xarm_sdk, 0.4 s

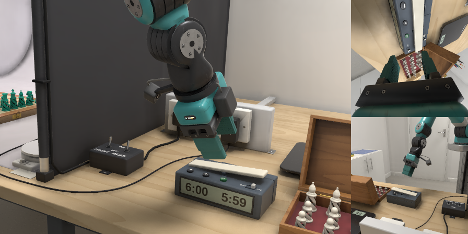R 765 56 139, 48 16 -86, 58 68 45, 50. Camera 501 -518 344, 30 92 -26, 95 -30 4
arm.set_servo_cartesian([764.7, 55.6, 138.7, 152.4, 13.2, 132.3])
arm.set_gripper_position(455)

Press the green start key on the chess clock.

arm.set_servo_cartesian([731.2, 46.0, 175.5, 152.4, 13.3, 132.3])
arm.set_gripper_position(850)
